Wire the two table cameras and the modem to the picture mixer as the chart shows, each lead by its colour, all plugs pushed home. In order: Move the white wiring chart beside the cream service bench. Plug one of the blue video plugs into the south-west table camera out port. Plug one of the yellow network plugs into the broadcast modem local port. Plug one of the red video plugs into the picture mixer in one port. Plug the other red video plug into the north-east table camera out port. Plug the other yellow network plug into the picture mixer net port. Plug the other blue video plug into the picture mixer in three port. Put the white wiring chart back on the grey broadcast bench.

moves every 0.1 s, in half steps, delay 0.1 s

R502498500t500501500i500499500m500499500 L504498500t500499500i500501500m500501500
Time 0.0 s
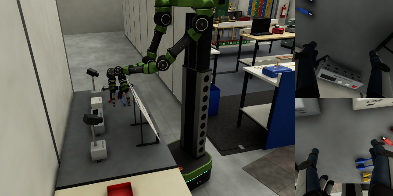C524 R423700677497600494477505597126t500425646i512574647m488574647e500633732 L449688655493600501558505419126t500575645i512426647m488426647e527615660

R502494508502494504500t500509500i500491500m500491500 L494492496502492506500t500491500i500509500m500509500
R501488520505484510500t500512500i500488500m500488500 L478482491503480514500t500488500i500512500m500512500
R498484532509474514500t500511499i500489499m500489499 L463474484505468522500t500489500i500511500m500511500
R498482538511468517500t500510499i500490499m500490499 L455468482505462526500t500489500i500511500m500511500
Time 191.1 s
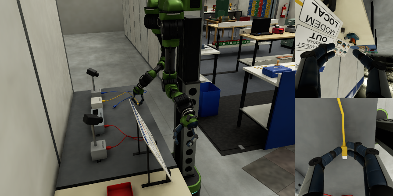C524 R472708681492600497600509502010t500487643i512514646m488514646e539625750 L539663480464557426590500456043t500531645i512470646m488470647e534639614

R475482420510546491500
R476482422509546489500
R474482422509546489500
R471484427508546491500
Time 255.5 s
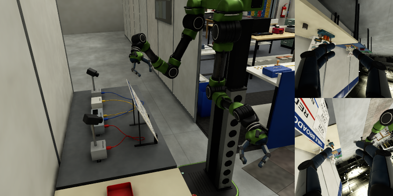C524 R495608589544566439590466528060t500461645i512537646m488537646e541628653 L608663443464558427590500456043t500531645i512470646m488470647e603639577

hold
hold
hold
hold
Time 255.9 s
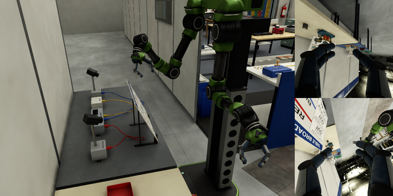C524 R496609589544566439590466528060t500461645i512537646m488537646e541629653 L608663443464558427590500456043t500531645i512470646m488470647e603639577

hold
hold
hold
hold
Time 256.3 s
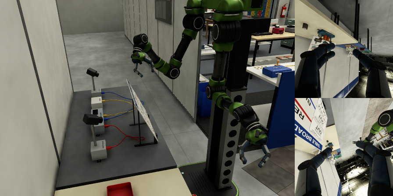C524 R497608589544566439590466528060t500461645i512537646m488537646e541629653 L608663443464558427590500456043t500531645i512470646m488470647e603639577

hold
hold
hold
hold
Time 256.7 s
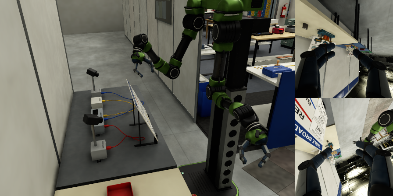C524 R496608589545566439590466528060t500461645i512537646m488537646e541629653 L608663443464558427590500456043t500531645i512470646m488470647e603639577

hold
hold
hold
hold
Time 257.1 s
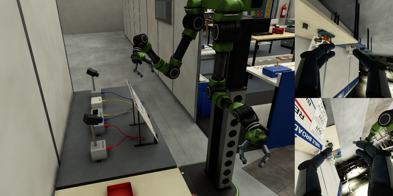C524 R496608589545566439590466528060t500461645i512537646m488537646e541629653 L608663443464558427590500456043t500531645i512470646m488470647e603639577

done
